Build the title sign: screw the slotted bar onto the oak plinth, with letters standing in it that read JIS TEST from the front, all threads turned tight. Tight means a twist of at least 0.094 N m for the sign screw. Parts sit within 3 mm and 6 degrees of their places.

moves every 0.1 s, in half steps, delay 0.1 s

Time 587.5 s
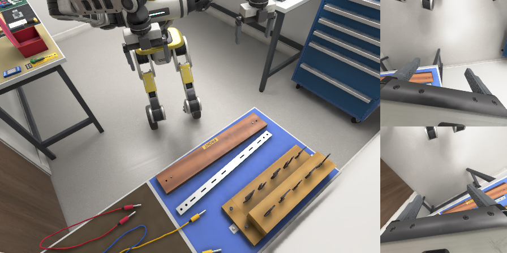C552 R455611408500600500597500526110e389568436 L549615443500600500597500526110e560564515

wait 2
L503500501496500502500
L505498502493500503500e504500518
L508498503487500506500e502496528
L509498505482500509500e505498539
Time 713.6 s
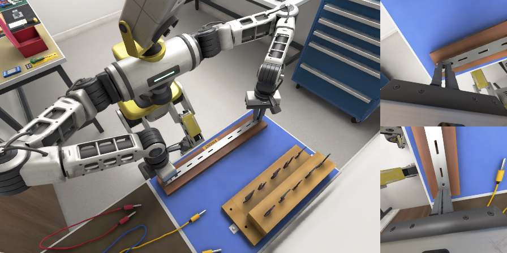C552 R465664326500600499562499422000e401588300 L552664386501600499400501501009e578601452

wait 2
R498512501501500502516
R498512501501502502500
hold
R501512497502500499484
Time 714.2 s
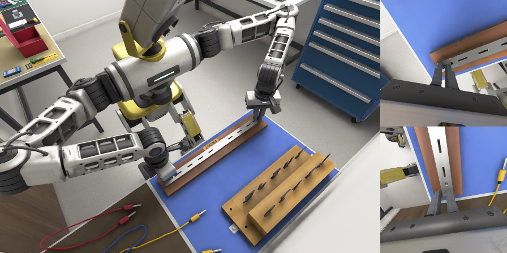C552 R465664326500600499562499421016e401588300 L552664386501600499400501500009e578601452

hold
R500512500501500502500
hold
hold
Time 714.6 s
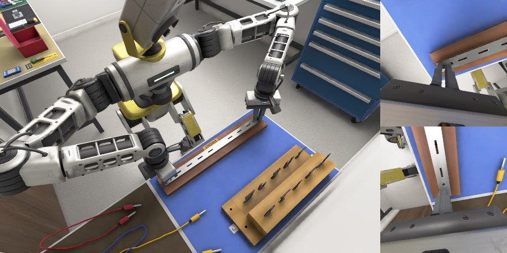C552 R465664326500600499562499421000e401588300 L552664386501600499400501501009e578601452

hold
R499508503503500501516
R499506503
hold
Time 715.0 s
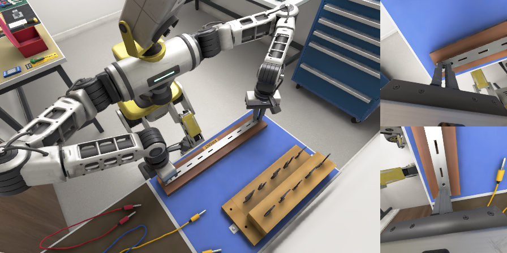C552 R465664326500600500562500421016e401588300 L552664386501600499400501500009e578601453

R501506497500500500484
hold
hold
hold
hold
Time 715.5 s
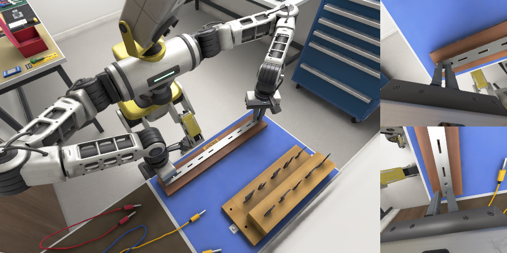C552 R465664326500600500562500421016e401588300 L552664386501600499400501500009e578601452

hold
R500508500
hold
hold
R500508500501500502516
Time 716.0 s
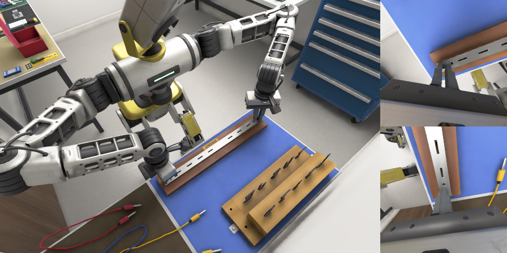C552 R465664326500600499562499421000e401588300 L552664386501600499400501501009e578601452

R500510500
hold
R501510497502500499484
hold
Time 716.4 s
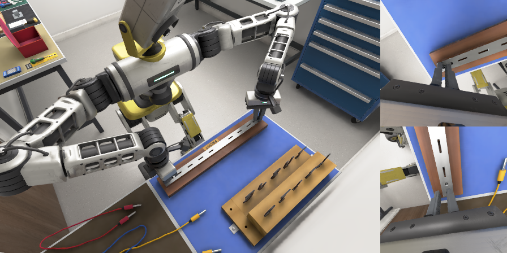C552 R465664326500600499562499421010e401588300 L552664386501600499400501500009e578601452

R498510501
hold
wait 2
R498512501501500502516
R498512501501502502500
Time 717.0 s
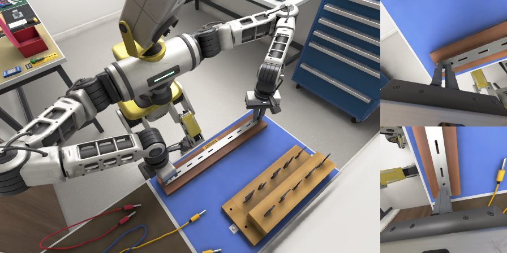C552 R465664326501600500562499421000e401589300 L552664386501600499400501501009e578601452

hold
R501512497501500502484
hold
R498512501503500501500
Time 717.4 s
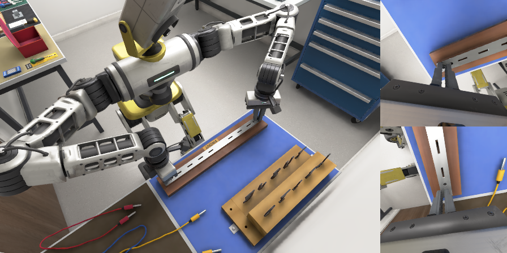C552 R466664326500600499562499421000e401588300 L552664386501600499400501501009e578601452

hold
hold
hold
R498508501501500502516
R498506501
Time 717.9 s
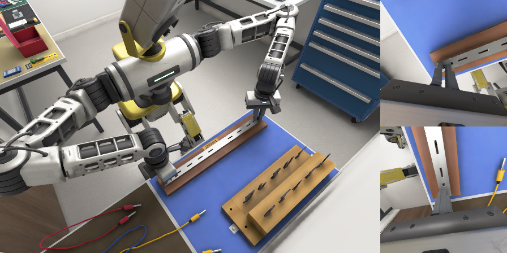C552 R465664326500600499562499421003e401589300 L552664386501600499400501501009e578601452

hold
R500506500500502500484
hold
R498508501
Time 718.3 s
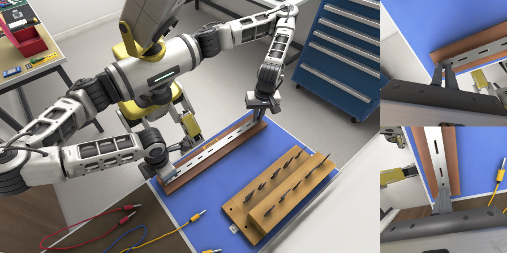C552 R465664326500600499561499421000e401588300 L552664386501600499400501501009e578601452

hold
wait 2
R500508500503498501516
R500510500
R500510500501498502495
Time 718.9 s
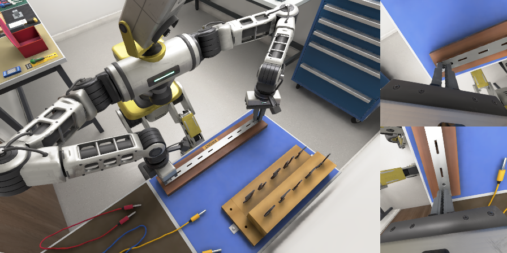C552 R465664326500600500562500421016e401589300 L552664386501600499400501500009e578601452

hold
hold
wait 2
R500512500500500500516
R500512500500502500500
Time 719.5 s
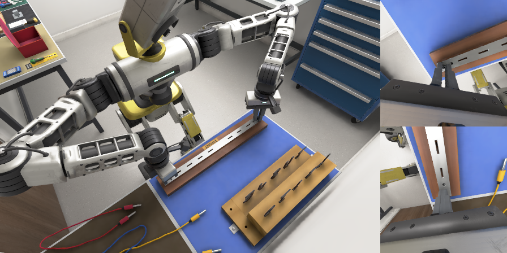C552 R465664326500600499562500422006e401589300 L552664386501600499400501501009e578601452

R499512498500502500494
R501512497
hold
hold
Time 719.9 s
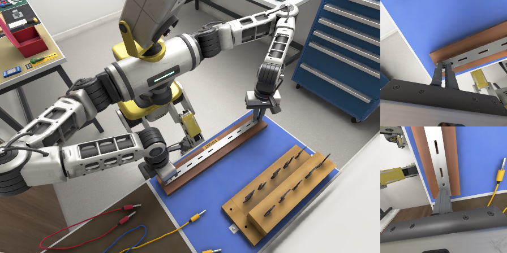C552 R465664326500600499562499421000e401589300 L552664386501600499400501501009e578601452

hold
R498508501503500501516
R498506501
hold
R501506497500500500484
hold
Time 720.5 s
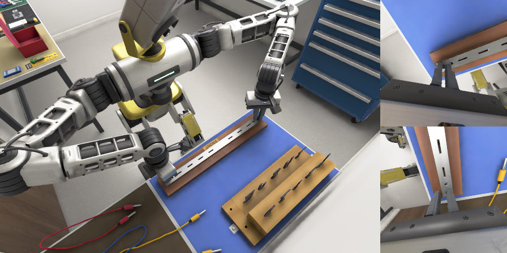C552 R465664326500600500562500421016e401589300 L552664386501600499400501500009e578601453

hold
R500508500
hold
hold
R500508500501500502516
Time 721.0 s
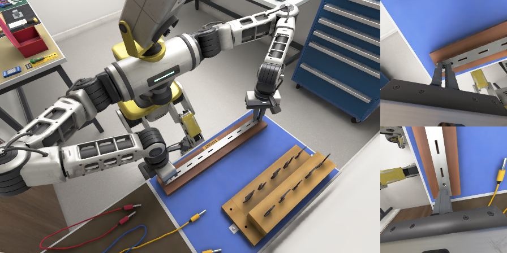C552 R465664326500600500562499421000e401589300 L552664386501600499400501501009e578601452

R500510500
R501510497500500500491
hold
hold
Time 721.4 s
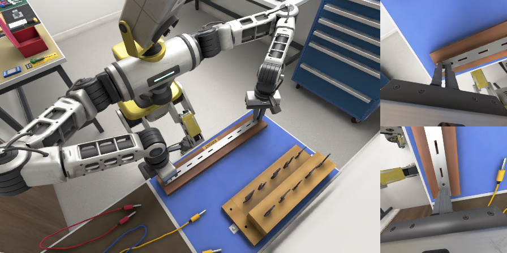C552 R465664326500600500562500421000e401589300 L552664386501600499400501501009e578601452

hold
hold
R500512500500500500516
hold
R501512497500500500485
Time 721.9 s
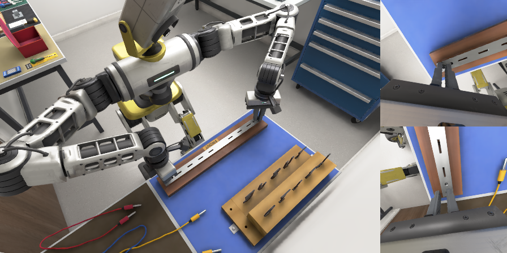C552 R465664326500600499562499422016e401589300 L552664386501600499400501500009e578601452

hold
hold
hold
hold
R498508501503500501516
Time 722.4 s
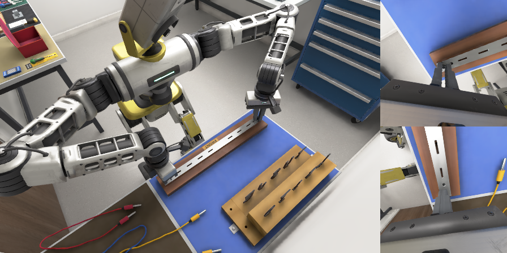C552 R465664326501600499562499422000e401589300 L552664386501600499400501501009e578601452

R498506501
R501506497
R501506497500500500484
hold
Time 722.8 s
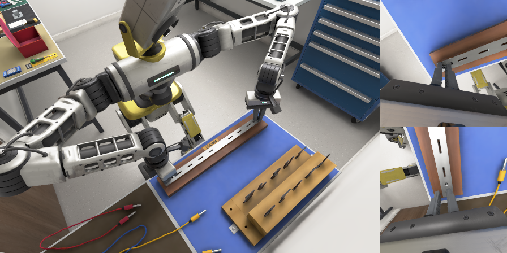C552 R465664326500600500562500422016e401589300 L552664386501600499400501500009e578601453

hold
hold
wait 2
R500508500501500502516
R500510500
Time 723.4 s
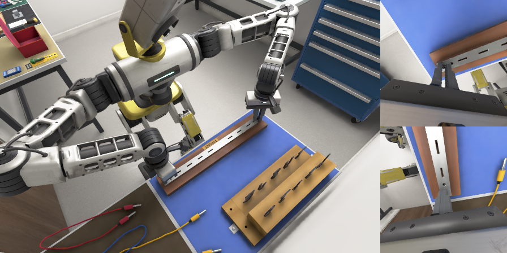C552 R465664326500600500562500422003e401589300 L552664386501600499400501501009e578601452

R500510500500500500495e504496500
R501510497
hold
hold
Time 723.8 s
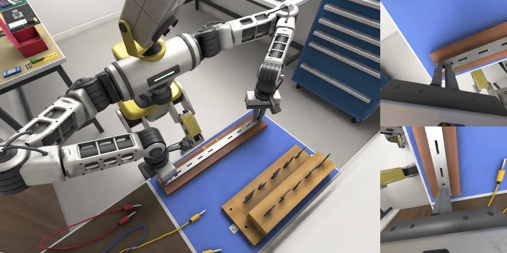C552 R465664326501600499562499422000e401588300 L552664386501600499400501501009e578601452

hold
R500512500501500502516
hold
R499512498500500500494
R501512497
hold
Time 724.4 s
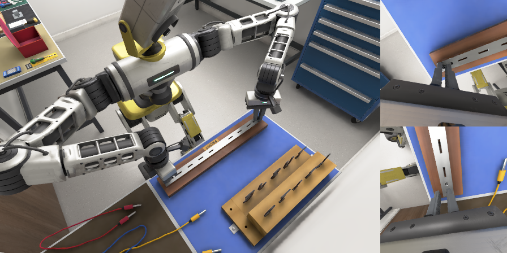C552 R465664326501600499562499422000e401588300 L552664386501600499400501501009e578601452

hold
hold
R498508501503500501516
R498506501
hold
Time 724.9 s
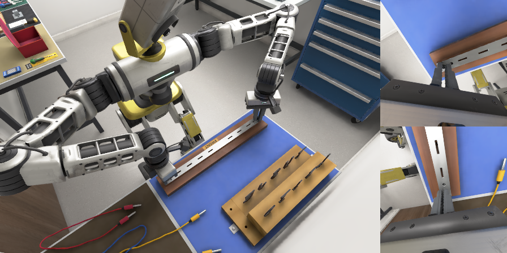C552 R465664326500600500562500422016e401588300 L552664386501600499400501500009e578601452

R501506497500502500484
hold
hold
R500508500
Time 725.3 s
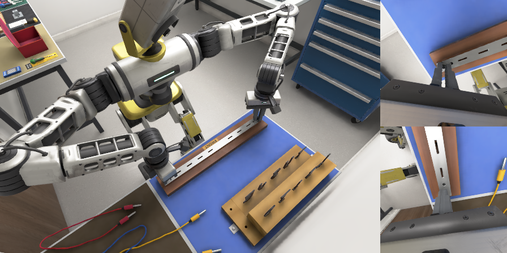C552 R465664326501600500562499421000e401588300 L552664386501600499400501501009e578601452

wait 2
R500508500501500502516
R500510500
R503510496500500500485
hold
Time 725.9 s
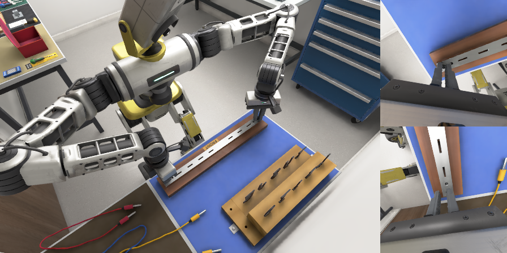C552 R465664326500600499562500421015e401588300 L552664385501600499400501500009e578601452

hold
hold
hold
R500512500500500500516
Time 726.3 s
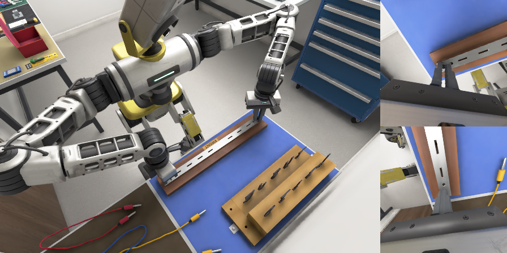C552 R465664326500600499562499421000e401588300 L552664386501600499400501501009e578601452

hold
R501512497500500500488
R502512499503500501500
hold
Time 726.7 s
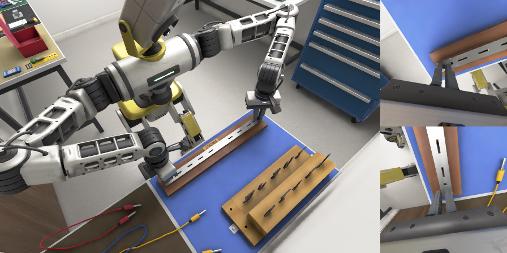C552 R465664326500600499562499421000e401588300 L552664386501600499400501501009e578601452

hold
hold
R498508501500500500516
R498506501
hold
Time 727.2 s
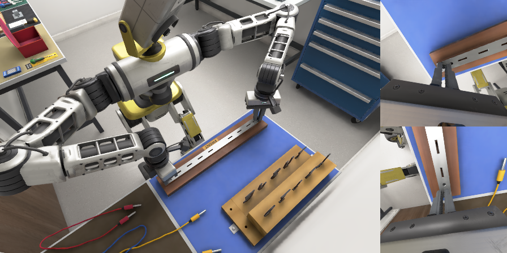C552 R465664326500600499562499422016e401588300 L552664386501600499400501500009e578601452

R502506499503502501484
hold
hold
R500508500
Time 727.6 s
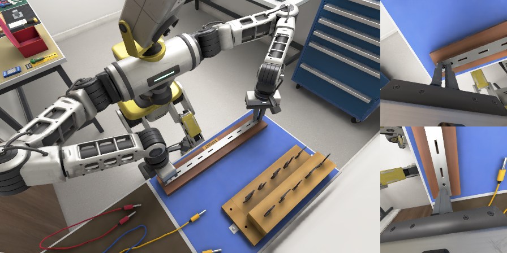C552 R465664326500600500561500421000e401588300 L552664386501600499400501501009e578601453

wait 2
R500508500500500500516
R500510500
hold
R501510497501500502484
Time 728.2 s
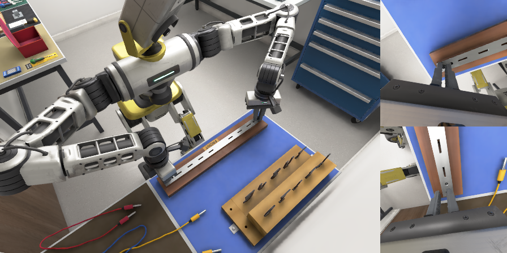C552 R465664326500600499562499421016e401588300 L552664386501600499400501500009e578601452

hold
hold
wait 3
R498512501502500499516
hold
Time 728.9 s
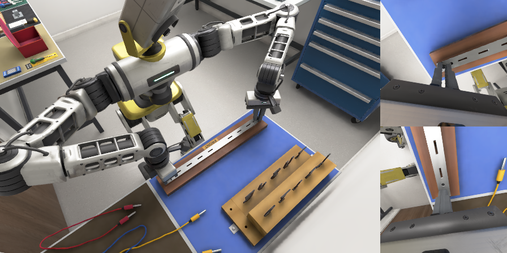C552 R465664326500600499562499421000e402588300 L552664386501600499400501501009e578601452

R498512501501498502500
R496512502501498502484
hold
R500512500
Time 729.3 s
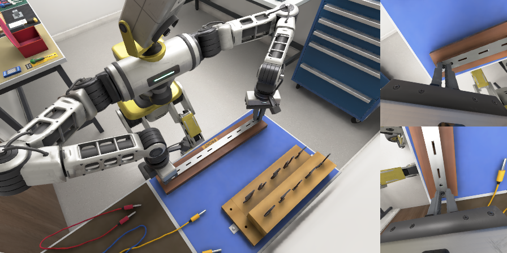C552 R465664326501600500562499422000e401588300 L552664386501600499400501501009e578601452

hold
hold
hold
R500508500501500502516
R500506500
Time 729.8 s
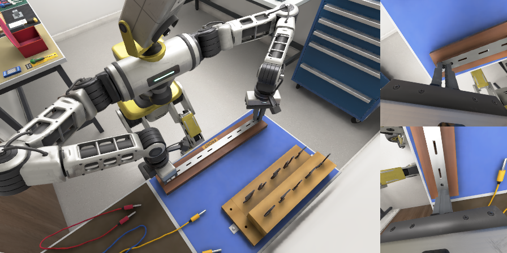C552 R465664326500600500562500422013e401588300 L552664386501600499400501501009e578601452

hold
R502500499499502498500
R502500499499502498484
hold
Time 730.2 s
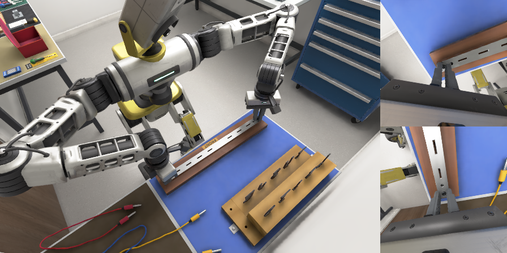C552 R465665326500600500562500421010e401588300 L552664386501600499400501501009e578601453

hold
hold
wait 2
R502502499500546500500
R502504499500592500500e503494501
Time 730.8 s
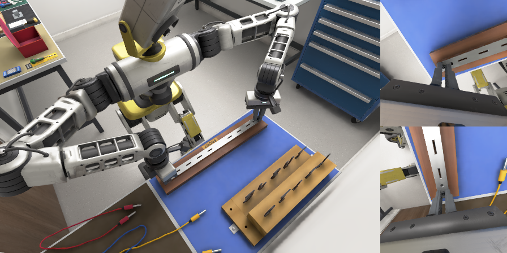C552 R465665326500600500559500419009e401588300 L552664386501600499400501501009e578601453

R499504498500614500500
R499506498500618500500
R499508498500620500500e503494501
R500508500500620500500e507494501
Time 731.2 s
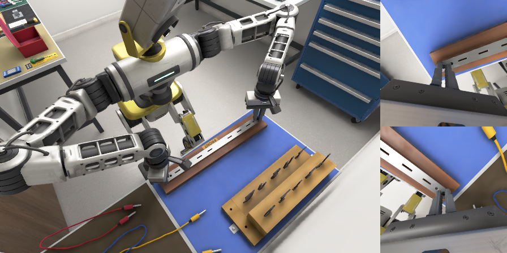C552 R465665326500600500473500404009e402587300 L552664386501600499400501501009e578601452

R500510500500618500500e507496501
R502510499500618500500e504496500
R502510499500616500500e504496500
R504510498500618500500e506498499
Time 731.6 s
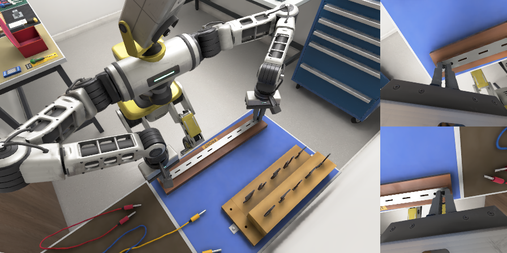C552 R465665326499600500411499455009e402585301 L552664386501600499400501501009e578601452

R503510496500618500500e504496500
R503510496500618500500e504496500
R503510496500618500500e504496500
R500510496498612501500e504496500
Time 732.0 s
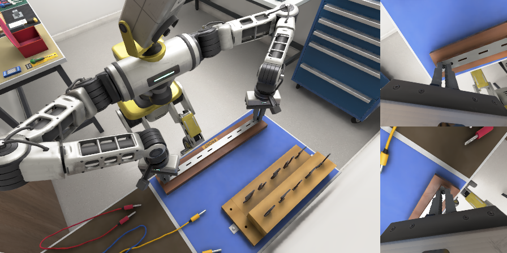C552 R465665326500600500407500536009e403584301 L552664386501600499400501501009e578601452

R500510496498572501500
R500510496500530500500
hold
hold
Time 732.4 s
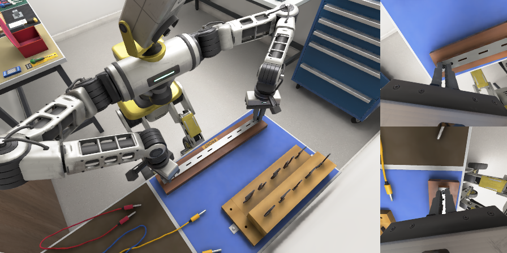C552 R465665326500600500423500563008e403583301 L552664386501600499400501501009e578601452

R498504496 L500504500
R498502496500502500510 L500502500501498502510
R498500496498502501508 L500500500501498502507
hold
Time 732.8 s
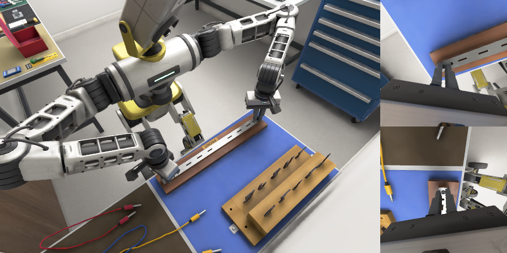C552 R465665326500600500423500564016e403583301 L552664386501600499400501501009e578601453

R500500500
hold
hold
R500500500500492500506 L500500500500492500506
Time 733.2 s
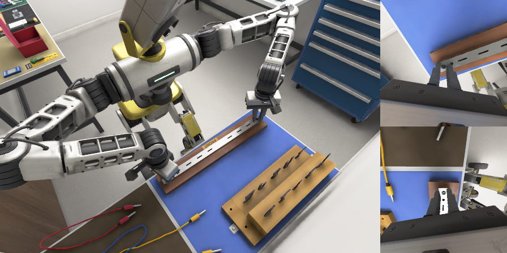C552 R465664326500600500423500564016e403583301 L552664386500600499400500500016e578601453

R500500500502454499500 L500500500500454500500
R500498500503412501500 L500498500500412500500
R502498499500392500500e499506498 L500498500500392500500
R500496500500396500500 L500498500500388500500e500494500
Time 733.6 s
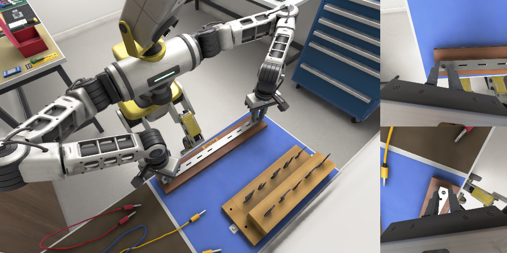C552 R465664326499600501403499526022e402585301 L552664385500600499409500458022e578602453

R500482500500434500500 L500496500500386500500
R499466498500476500500 L500494500500394500500
R491442486 L500484500501428502500
R477424471500500500540 L498472492501464502500
